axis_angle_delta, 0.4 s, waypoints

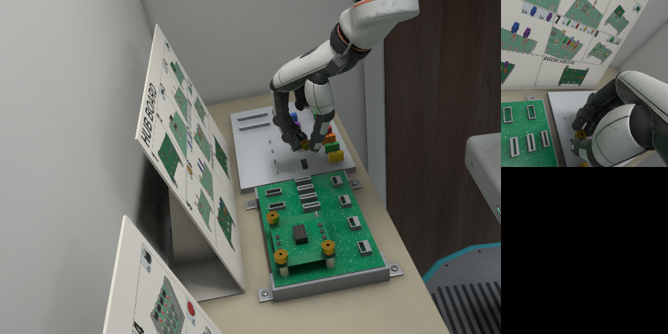R 523 49 77, 3 0 -100, 81 -59 3, 11, tips 22 51 177, 34 81 178, 9 84 177, -14 59 86, -31 58 77. Camera 528 809 561, 11 -82 -57, -99 -2 -17

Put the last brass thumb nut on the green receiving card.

position: -0.3 11.3 0.1; rotation: 0.09 -0.04 1.00 15.4; gripper: 0.0; thumb: 0.0 0.4 -0.1; index: 0.0 -0.2 -0.1; middle: 0.0 -0.2 -0.1; ring: 0.0 0.0 0.0; little: 0.0 0.0 0.0
